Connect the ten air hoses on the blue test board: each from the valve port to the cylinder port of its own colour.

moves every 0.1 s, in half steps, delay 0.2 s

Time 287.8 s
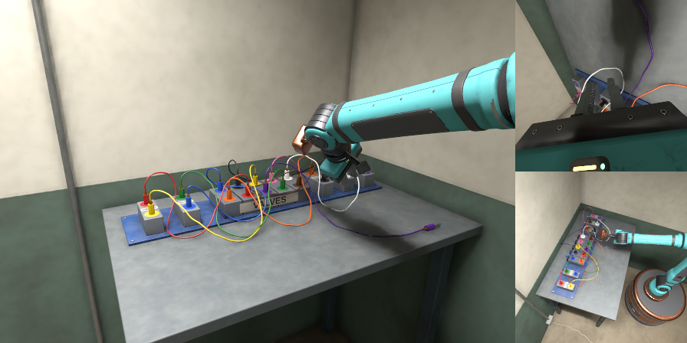C519 R567582470543574552434565462024

R654526455557610545500
R648526456558604540500
R631532462557596532500
R610538471553584527500
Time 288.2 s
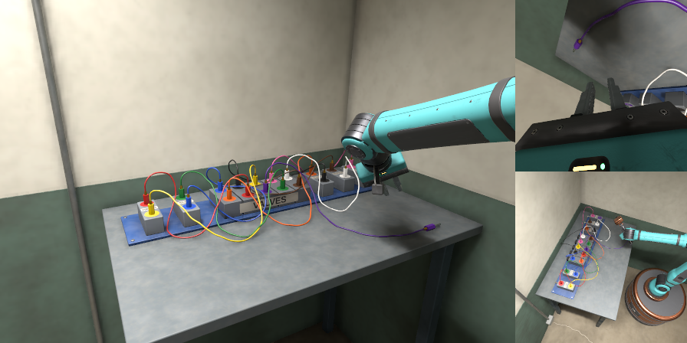C519 R593587463553573543415543532024

R580546484545570519500
R556550494538556514500
R533546499526542508500
R519538502520530506500
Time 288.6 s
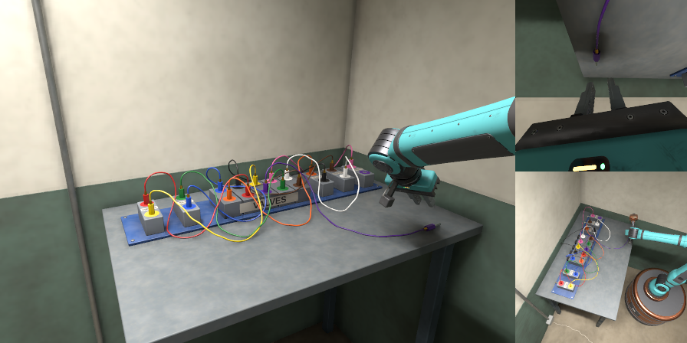C519 R612594458561570537439512578024

R510524500513518503500
R504514501
R502504500502504500500
hold
